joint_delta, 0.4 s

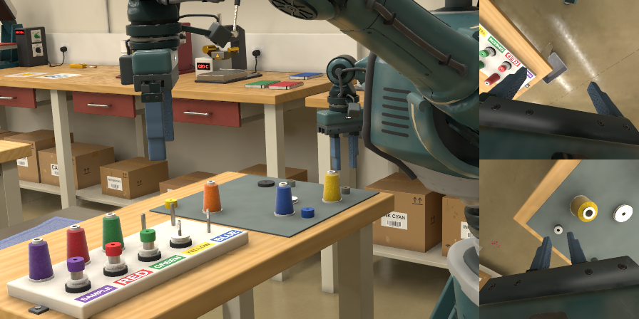R joints 99 136 -101 116 -98 89 -130, 121 -576 70, 0 0 -100, 93 36 0, 29. L joints 128 31 -112 95 -58 88 -123, 448 130 280, 0 0 -100, 0 100 0, 110. Torso joints 413. Base. Camera 339 1143 479, 1 -98 -22, -100 0 -5

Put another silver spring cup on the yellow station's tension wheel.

R507501466489481474494500 L502499501498502503499500 T498 B500500500
